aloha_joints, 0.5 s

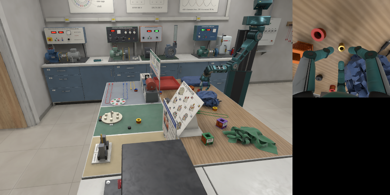R joints 58 31 63 -40 -99 -86, 262 -425 72, 0 0 -100, 92 39 0, 46, tips 0 -32 153, 27 15 153, -27 15 153. Torso joints 811. Base. Camera 2014 -629 752, -88 -21 -42, -23 97 -1
[1.015, 0.536, 1.105, -0.698, -1.726, -1.494, 0.31, 0.000, -0.032, 0.153, 0.027, 0.015, 0.153, -0.027, 0.015, 0.153, 0.811, 0.000, 0.000, 0.000]

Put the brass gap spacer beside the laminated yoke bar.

[1.014, 0.554, 0.911, -0.688, -1.590, -1.381, 0.18, 0.000, -0.021, 0.153, 0.018, 0.010, 0.153, -0.018, 0.010, 0.153, 0.811, 0.000, 0.000, 0.000]
